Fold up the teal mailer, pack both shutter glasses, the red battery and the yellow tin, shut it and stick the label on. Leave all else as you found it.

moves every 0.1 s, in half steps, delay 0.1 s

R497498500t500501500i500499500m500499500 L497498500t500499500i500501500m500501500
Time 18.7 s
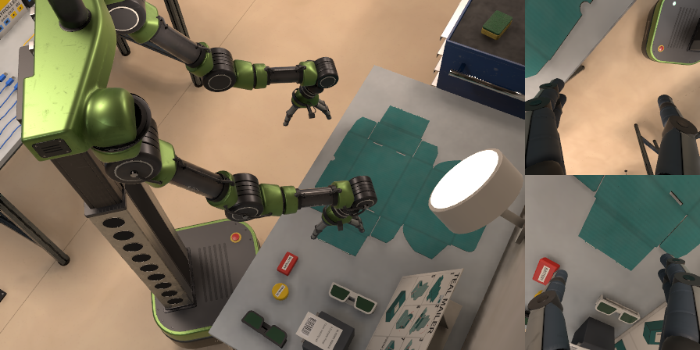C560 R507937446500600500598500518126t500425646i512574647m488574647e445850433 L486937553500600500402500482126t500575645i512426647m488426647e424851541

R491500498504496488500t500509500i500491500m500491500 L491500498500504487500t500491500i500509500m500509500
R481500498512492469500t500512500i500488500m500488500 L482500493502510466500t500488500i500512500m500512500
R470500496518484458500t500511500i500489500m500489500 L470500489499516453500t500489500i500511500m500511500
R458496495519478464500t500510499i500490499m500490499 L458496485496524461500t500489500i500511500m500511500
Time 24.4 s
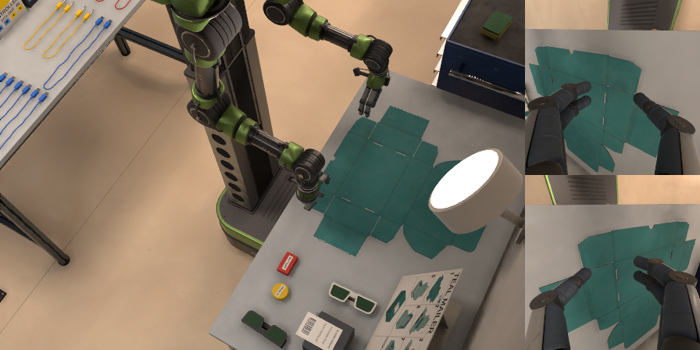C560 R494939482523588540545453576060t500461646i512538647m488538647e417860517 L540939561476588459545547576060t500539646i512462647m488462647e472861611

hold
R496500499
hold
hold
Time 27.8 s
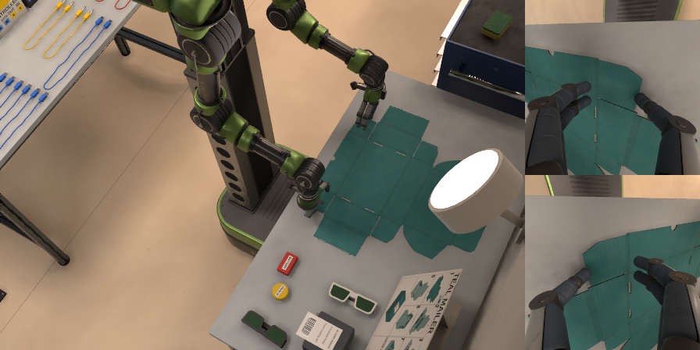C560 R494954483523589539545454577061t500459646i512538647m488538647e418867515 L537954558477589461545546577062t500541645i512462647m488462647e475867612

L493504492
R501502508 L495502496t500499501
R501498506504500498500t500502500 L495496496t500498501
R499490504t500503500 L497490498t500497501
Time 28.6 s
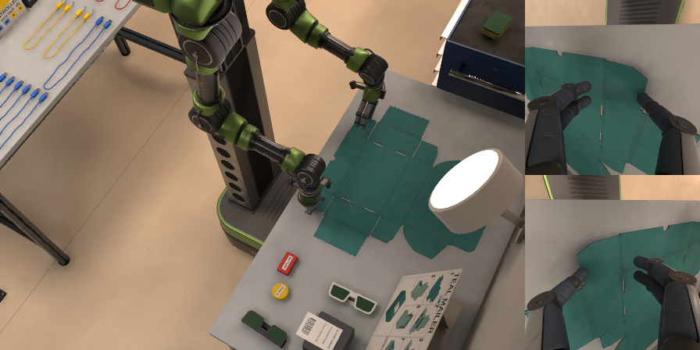C560 R494949485523589540545454577064t500456646i512538647m488538647e416867516 L536949557476589460545546576065t500544646i512462647m488462647e474867613

R513448528t500508500 L484448475t500492499
R518450535t500509499 L481450467t500490499
R522456543t500510499 L474456459t500489499
R527464550t500511499 L470464451t500489499
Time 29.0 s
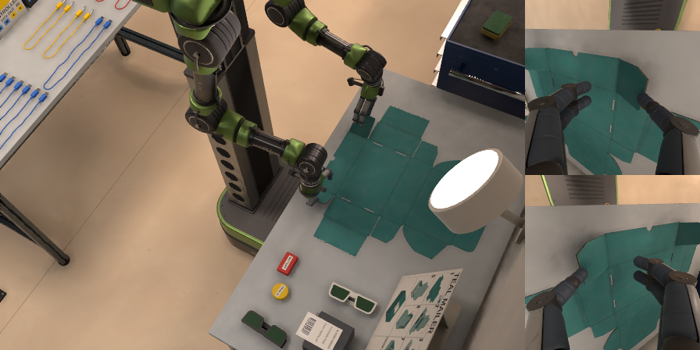C560 R497940489523589539545455577064t500457645i512538647m488538647e414866514 L534940552477589461545545577064t500543645i512462647m488462647e474866615

R530476555505500497500t500511499 L467474445495500503500t500489500
R532486559509500495500t500510500 L467486443491500505500t500490500
R532498559520500491500 L467498443481500511500t500494501
R530508555531500484500 L468508447469500519500t500500501
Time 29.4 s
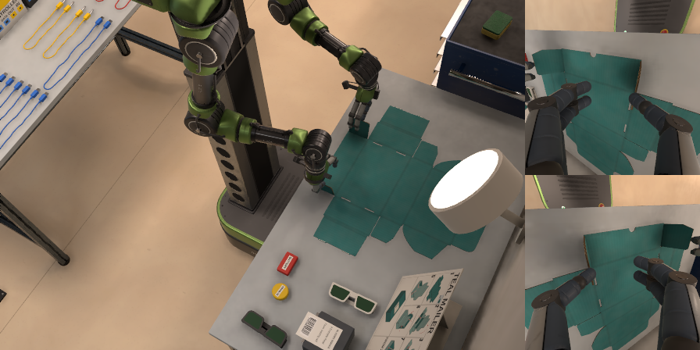C560 R502936498525588541544452576049t500471644i512538647m488538647e414866511 L528936543476588458545548575049t500529644i512462647m488462647e477867616

R525518548539500480500t500495502 L472518452461500523500t500505502
R523530542542500477500t500491502 L476530460460500524500t500509502
R517540534537500479500t500488502 L479540468464500520500t500512502
R511546524529500482500t500485502 L485546478471500518500t500515502
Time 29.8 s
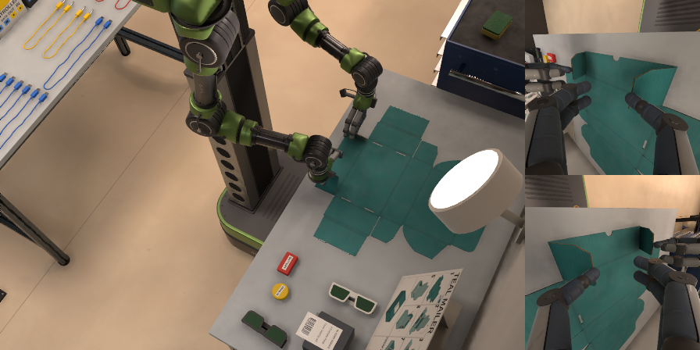C560 R506940506534573559537432563052t500468645i512538647m488538647e415867513 L524940536465573441537568563052t500531645i512462647m488462647e476867615

R510542516522500485500t500489501 L491542483476500514500t500512501
R505536509517500488500t500493500 L495536491481498511500
R503532505515500491500 L497532495485498506500t500505500
R499530504513500493500 L496530499488500506500t500502500
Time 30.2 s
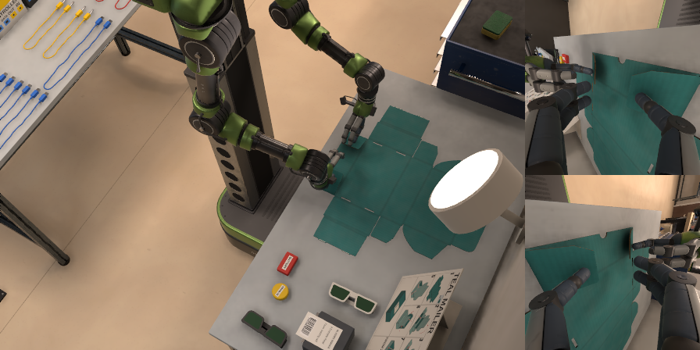C560 R508946508539563567531422554063t500458646i512538647m488538647e418867513 L522946533461563433531578554063t500542646i512462647m488462647e477867613

R496508499507500495500t500499500 L501508506
R492472488497500500500 L506472515501500498500t500500499
R483444473487500507500t500501500 L515444530512500492500t500499500
R474436456480500512500t500502500 L523436544520500488500t500499500
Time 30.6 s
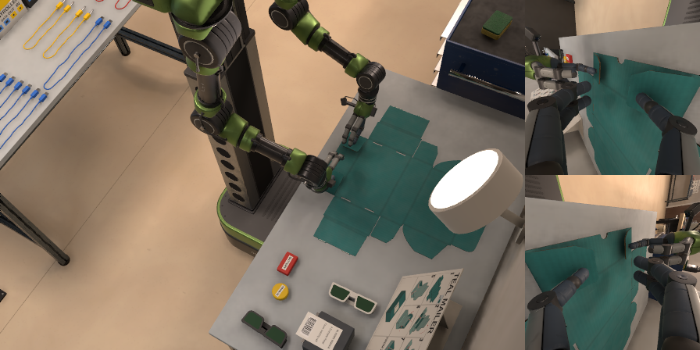C560 R507944506540562568531422554063t500457646i512538647m488538647e417867514 L524944535461562432532578554063t500542646i512462647m488462647e475867613

R464452443475502516500 L531450561527500486500t500498500
R459472429472500516500t500502500 L539472570527500486500t500498500
R461486415476500514500t500502500 L554486576523500487500t500498500
R468488395 L574488580516500492500
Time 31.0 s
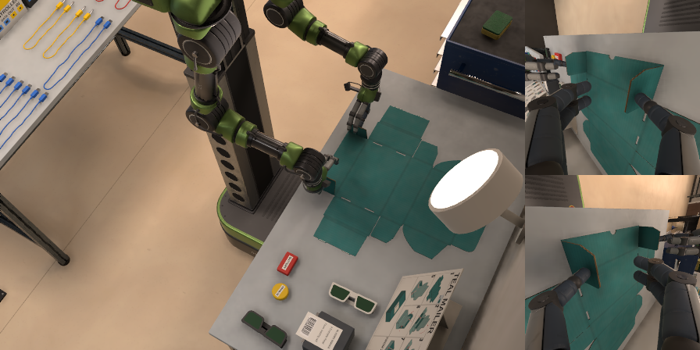C560 R501938495534575557538433565061t500460646i512538647m488538647e415866517 L530937546466574442538567564061t500540646i512462647m488462647e472866613

R487498382489500507500 L596498572513500493500
R515518376487500507500 L614520550515500491500
R536540378481500511500 L624542530519500489500
R549552378480500512500 L630554520520500488500
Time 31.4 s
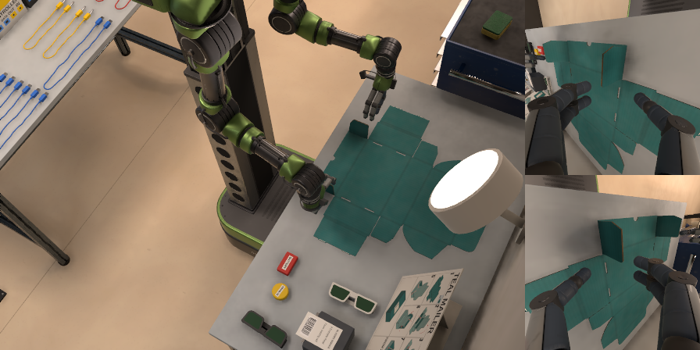C560 R501940475531580552540440569060t500460646i512538647m488538647e426868513 L548940556470580448540560569060t500540646i512462647m488462647e480868605

R546552385480500512500 L622552521519500489500
R531544394483500509500 L607544526517500491500
R514536409484500508500 L585536535515500491500
R498528419488500506500 L569528542512500492500
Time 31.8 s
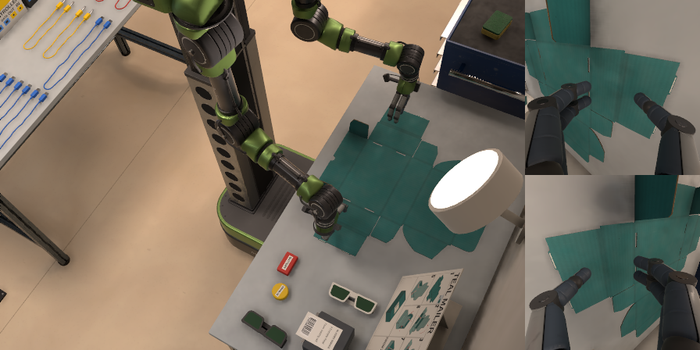C560 R507948456525586544544449574060t500460646i512538647m488538647e439869502 L568948559474586456543551574060t500540646i512462647m488462647e495869599

R492520440492500504500 L547520540
R490510464 L528510525
hold
hold
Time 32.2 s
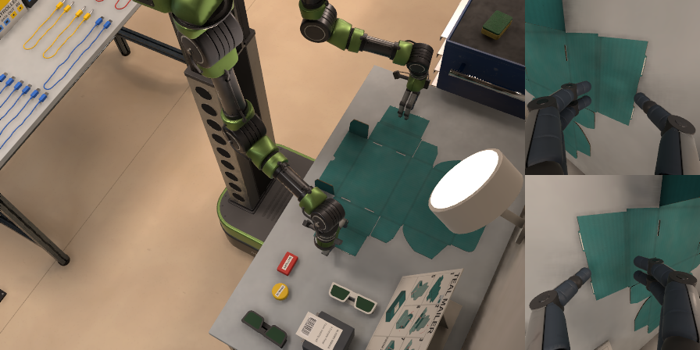C560 R506951448524588541544452576060t500460646i512538647m488538647e443869498 L574951564476588459544548576060t500540646i512462647m488462647e500869598

hold
R499500502
R499502502 L497500500
R499514502 L497512500
R499524502 L497524500
R502522507 L494524495
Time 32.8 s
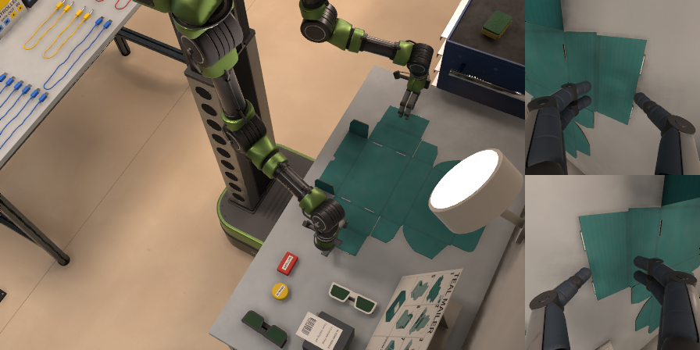C560 R506952448524588541544453576060t500460646i512538647m488538647e443869498 L574952564476588459545547576060t500540646i512462647m488462647e501869598

R507512513 L492514488
R509506520 L487506482
R510504523500500500500 L485504480t500501500
R506504518 L487504484
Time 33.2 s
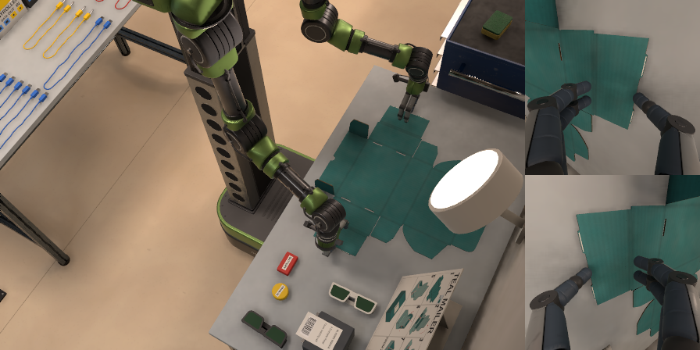C560 R507954449524588540544453576059t500462645i512538647m488538647e443868498 L573954563477588460545547576059t500538645i512462647m488462647e501869597

R504504514 L490504490499500502500
R503502510 L492502494
R501498508 L493498497
R499492507t500503500 L493492497t500497501
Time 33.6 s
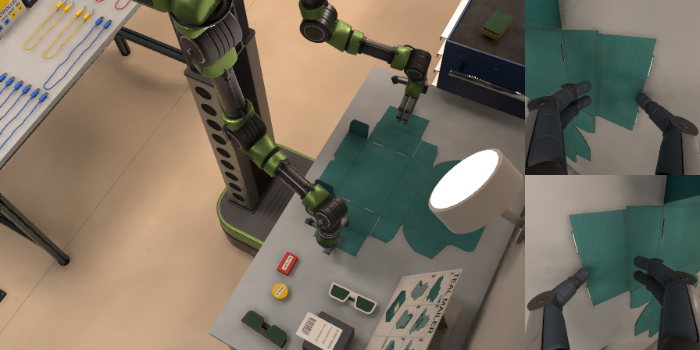C560 R508954451523589539545454577062t500458645i512538647m488538647e443869498 L572954562477589460545546577062t500542645i512462647m488462647e500869597

R499484507 L494484498t500496501
R499472507t500504500 L493472497
R501462511t500505500 L492462494t500494500
R505456517t500506500 L490456487t500493499
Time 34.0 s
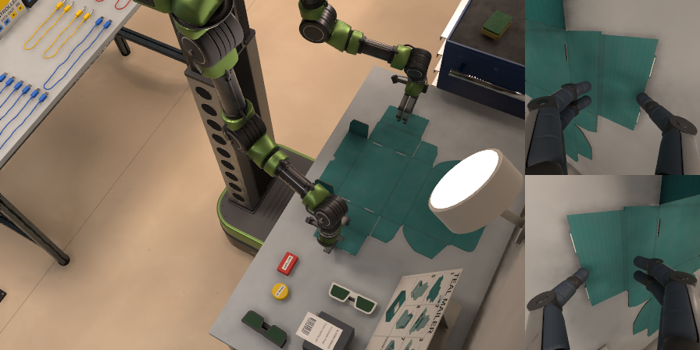C560 R508952451523589540545454577063t500457645i512538647m488538647e442869499 L572952561477589460545546577064t500543646i512462647m488462647e499869598

R510452523t500507500 L485452480t500492499
R516452531t500509500 L481452472t500490499
R518456538t500511500 L476456466t500489499
R522462546t500512500 L474462459
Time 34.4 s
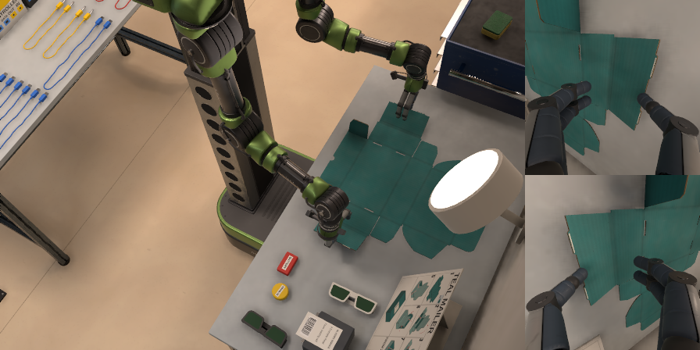C560 R510943454523589540545454577061t500460646i512538647m488538647e440869502 L570943558477589460545546577060t500539645i512462647m488462647e496869599

R522466543t500500499 L474466459t500501500
R520476539t500496500 L477476464t500504501
R515486532 L479484468
R513492528 L483490473
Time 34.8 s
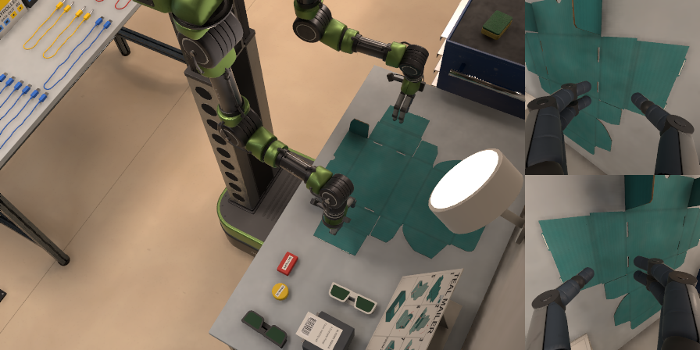C560 R514938461524589540545453576058t500463645i512538647m488538647e439869503 L566938551477588460545547576058t500537645i512462647m488462647e495869599

R509494520 L487494482t500501500
R492496488t500499500 L504498514
R478498454 L529500544
R491496434 L553496542
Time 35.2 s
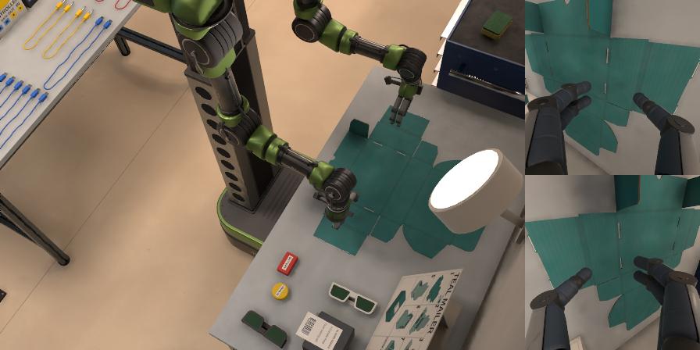C560 R514937463524588540545453576059t500461646i512538647m488538647e439869503 L565937550476588459545547576059t500539646i512462647m488462647e495869599

R524492432 L571492513
R572488442 L586488466
R606490454 L595490432
R621496466 L591496412
